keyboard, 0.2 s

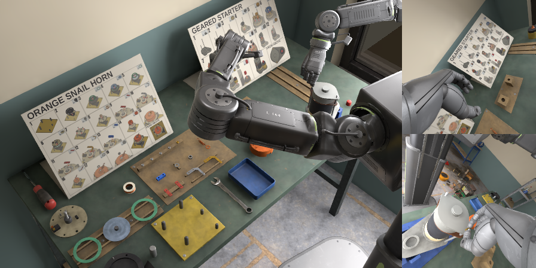R 363 982 1110, 2 100 1, -42 2 -91, 1, tips 15 29 89, 16 49 90, 6 37 60, -8 34 54, -18 33 49. L 66 892 1051, 0 100 0, 25 0 -97, 37, tips 13 -14 105, 20 -64 105, 6 -64 106, -8 -34 55, -18 -32 50. Base. Camera 1164, -1 74 67, 100 1 0

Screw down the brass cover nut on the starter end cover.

R> z5 index 0 -2 1 L> x1
